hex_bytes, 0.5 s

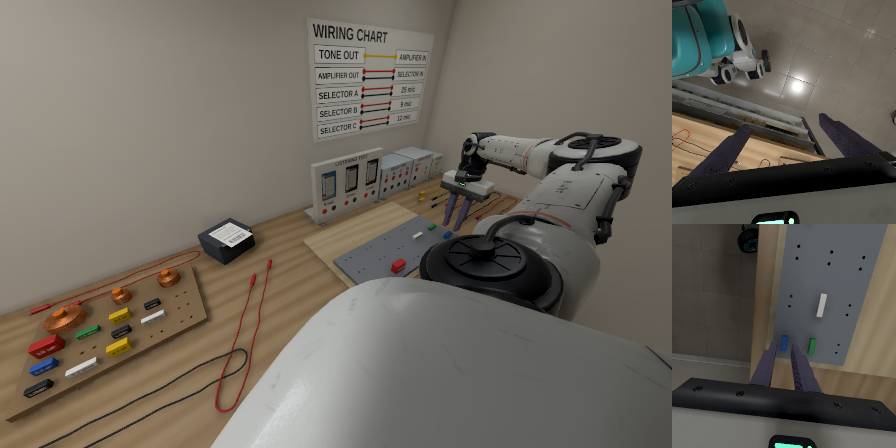R 383 425 607, 0 100 0, -60 0 80, 27. L -324 215 -298, 0 100 0, -43 0 -90, 128. Base. Head -64 35. Camera 1358, 0 57 82, 100 0 0

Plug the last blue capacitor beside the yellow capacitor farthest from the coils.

7FE7FE842800800800CAA800800800800800800000800800800800800
